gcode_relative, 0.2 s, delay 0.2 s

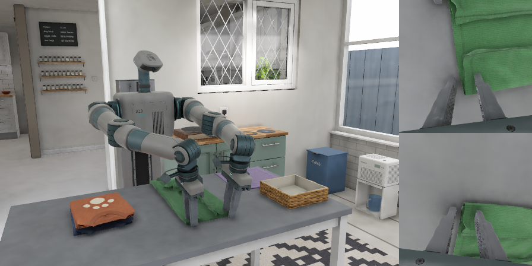R 773 -81 20, -18 13 -98, -98 1 18, 34. L 780 69 18, -19 -9 -98, -98 5 18, 34. Base. Camera 1699 -521 517, -87 45 -19, 46 89 -1

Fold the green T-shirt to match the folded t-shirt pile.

T1 G91 G1 X-0.4 Y0.0 Z1.1
